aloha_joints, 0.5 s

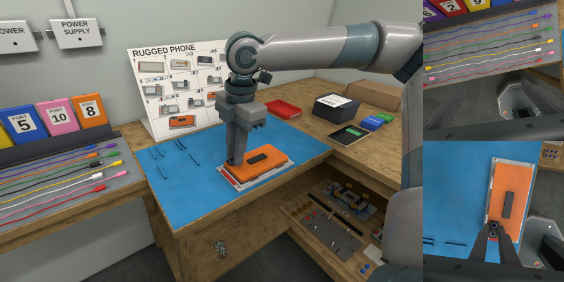R joints 128 56 -113 122 112 -87 -33, 478 -295 45, 0 0 -100, -100 -7 0, 21. L joints 145 35 -123 92 132 -93 45, 554 249 227, 0 0 -100, 0 -100 0, 128. Torso joints 464. Base. Head -28 34. Camera 132 -42 385, 73 -39 -56, -47 -88 0
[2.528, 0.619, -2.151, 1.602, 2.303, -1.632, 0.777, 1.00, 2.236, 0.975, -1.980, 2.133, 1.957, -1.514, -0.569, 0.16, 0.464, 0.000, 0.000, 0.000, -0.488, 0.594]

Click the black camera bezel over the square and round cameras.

[2.527, 0.618, -2.151, 1.600, 2.303, -1.632, 0.776, 1.00, 2.226, 0.975, -1.984, 2.138, 1.944, -1.505, -0.556, 0.08, 0.463, 0.000, 0.000, 0.000, -0.488, 0.593]
